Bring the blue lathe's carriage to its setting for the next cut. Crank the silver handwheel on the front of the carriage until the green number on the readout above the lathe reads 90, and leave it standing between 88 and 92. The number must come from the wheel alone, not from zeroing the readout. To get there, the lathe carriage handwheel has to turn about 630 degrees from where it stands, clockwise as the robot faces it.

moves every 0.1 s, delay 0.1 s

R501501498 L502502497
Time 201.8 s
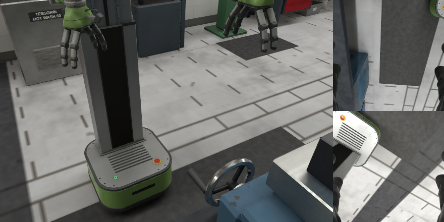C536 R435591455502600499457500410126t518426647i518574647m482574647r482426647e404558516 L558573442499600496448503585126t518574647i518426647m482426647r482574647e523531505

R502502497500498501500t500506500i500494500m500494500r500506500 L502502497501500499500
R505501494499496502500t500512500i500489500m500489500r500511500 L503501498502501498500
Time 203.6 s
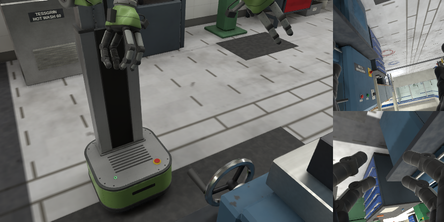C536 R471582418493586449585479452031t518472645i518519643m482519643r482481643e424555495 L576565456561569538471475592126t518574647i518426647m482426647r482574647e514536501

R528495474488475508500t500497501i500512503m500512503r500488503 L512499506511506488500
R529495475488475508500 L513499506511506488500
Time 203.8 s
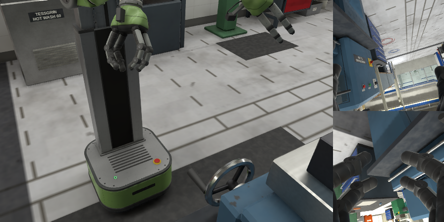C536 R476581414496582443592481466032t518474645i518522644m482522644r482478644e425556494 L578564458567563540473471592126t518574647i518426647m482426647r482574647e513537501

R529494474487475508500 L512499506511506488500
R529494474486476507500 L512499506511506488500
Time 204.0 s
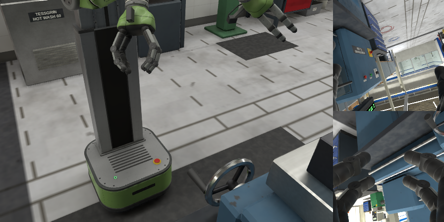C536 R484579407504575434599486490044t518470646i518530646m482530646r482470646e428557492 L581563461576551541475465590126t518574647i518426647m482426647r482574647e511541504

R529493474485476507500 L512498506511506488500
R529493474485477508500 L512498507511505488500
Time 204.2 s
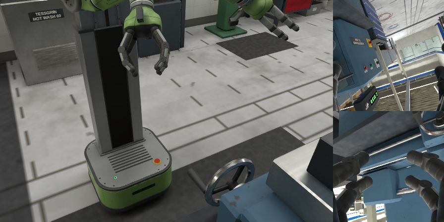C536 R489577403510570429599490504045t518469646i518531646m482531646r482469646e428558492 L583562462580543541475461589126t518574647i518426647m482426647r482574647e511543505

R529493474484478508500 L512499507511505488500
R529493474483478507500 L512500506510506488500e493514524
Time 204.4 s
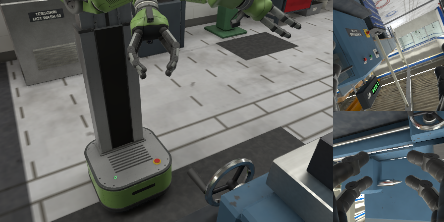C536 R497574396520561423597501525045t518469646i518531646m482531646r482469646e431559489 L586561465586530541475455586126t518574647i518426647m482426647r482574647e510548509

R526494477484481505500 L511500505509505490500
R521495481486485504500 L509500504508504491500
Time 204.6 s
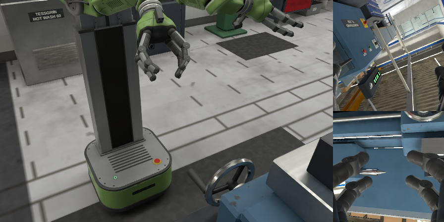C536 R502573392526555420593508536045t518469646i518531646m482531646r482469646e431560489 L588560466589522539475452584126t518574647i518426647m482426647r482574647e509549510

R515498486490489503500 L506501503506503494500
R510499490493493502500 L504502501504502496500
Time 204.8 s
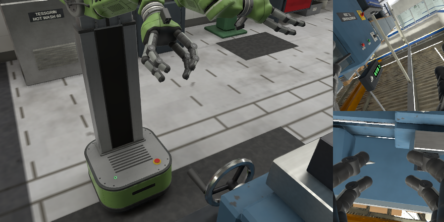C536 R506571389533548419589514544045t518469646i518531646m482531646r482469646e432561487 L590559467591515538475449582126t518574647i518426647m482426647r482574647e509551512

R505501494496496501500 L503502499
hold
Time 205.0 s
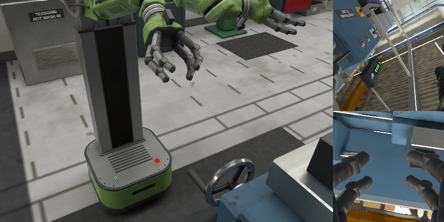C536 R508571387535545418586518547045t518469646i518531646m482531646r482469646e432561487 L590559468592512537474447581126t518574647i518426647m482426647r482574647e509552514

hold
R501502498
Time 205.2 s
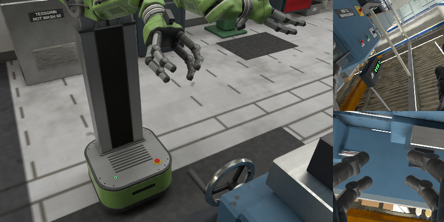C536 R508571387536545418586518548045t518469646i518531646m482531646r482469646e432561487 L590559468592512537474447581126t518574647i518426647m482426647r482574647e509552514

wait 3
R502504496 L502503496
L502504495
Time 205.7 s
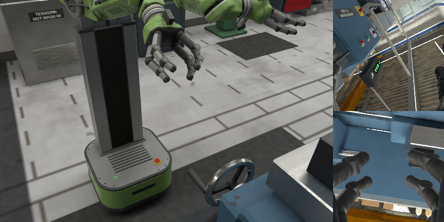C536 R508571387536545418586518548045t518469646i518531646m482531646r482469646e432561487 L590559468592512537474447581126t518574647i518426647m482426647r482574647e509552514

hold
hold
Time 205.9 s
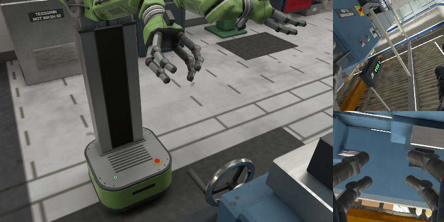C536 R508571387536545418586518548045t518469646i518531646m482531646r482469646e432561486 L591560467592512537474447581126t518574647i518426647m482426647r482574647e509552513

hold
hold
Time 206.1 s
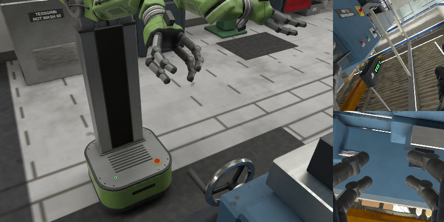C536 R508571387536545418586518548045t518469646i518531646m482531646r482469646e432561486 L591560467592512537474447581126t518574647i518426647m482426647r482574647e509552513

R501504498 L501503498
R502507498e494506507 L501507497e495507511
R502511498e494511507 L501512497e495512511
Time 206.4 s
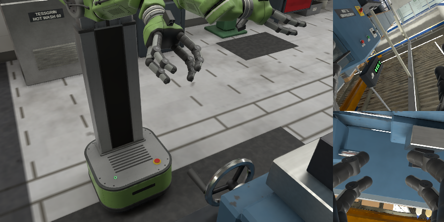C536 R508571387536545418586518548045t518469646i518531646m482531646r482469646e432562486 L591560467592512537474447581126t518574647i518426647m482426647r482574647e509553513

R501516498e494516508 L501516497e495517511
R501520498e493520508 L501519497e495520511
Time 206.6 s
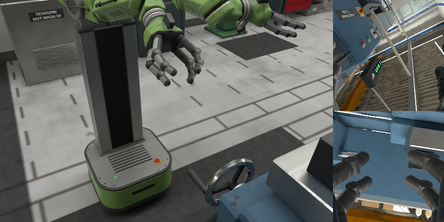C536 R508574387536545418586518548045t518469646i518531646m482531646r482469646e432565486 L591563467592512537474447581126t518574647i518426647m482426647r482574647e509556513

R501525498e493523508 L501524497e495523511
R501528498e493524508 L501528498e495525511
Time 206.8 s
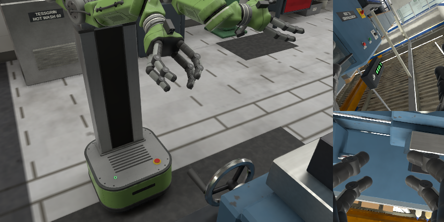C536 R508578387536545418586518548045t518469646i518531646m482531646r482469646e432570486 L591567467592512537474447581126t518574647i518426647m482426647r482574647e509561514

R501528498e493524508 L501528498e495525511
R501526498e494524508 L501526498e496524511
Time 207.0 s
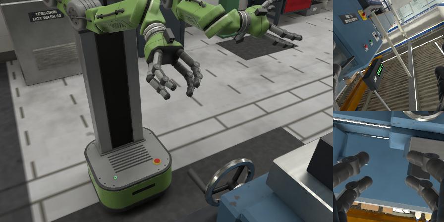C536 R508583387536545418586518548045t518469646i518531646m482531646r482469646e432572486 L591571467592512537474447581126t518574647i518426647m482426647r482574647e509563514

R501524498e494523507 L501524497e496524510
R501523498e494523507 L501523497e496524510
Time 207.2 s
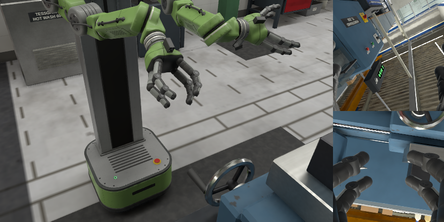C536 R508588386536545418586518548045t518469646i518531646m482531646r482469646e432577486 L591577467592512537474447581126t518574647i518426647m482426647r482574647e509568514

R501525499e494524507 L501525497e496524510
R501525499e494524507 L501525498e496524510
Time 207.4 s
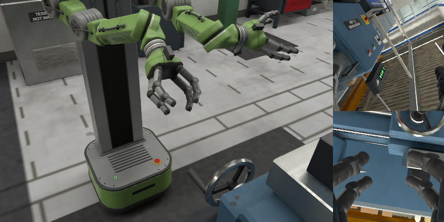C536 R508594386536545418586518548045t518469646i518531646m482531646r482469646e432585487 L591582467592512537474447581126t518574647i518426647m482426647r482574647e509575514

R501525498e494524507 L501525498e496524510
R501522498e495523507 L501523498e496523510
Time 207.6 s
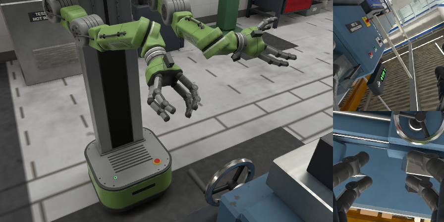C536 R508599387536545418586518548045t518469646i518531646m482531646r482469646e432590487 L591588467592512537474447581126t518574647i518426647m482426647r482574647e509580514

R501522498e495522507 L501523497e496523510
R502523498e494522507 L501523497e496523510
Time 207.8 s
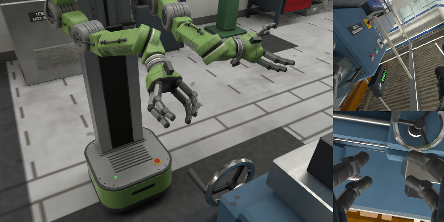C536 R508604387536545418586518548045t518469646i518531646m482531646r482469646e432594487 L591592467592512537474447581126t518574647i518426647m482426647r482574647e509585514

R501525498e494523507 L501524498e496523510
R501522499e494522507 L501523498e496523510
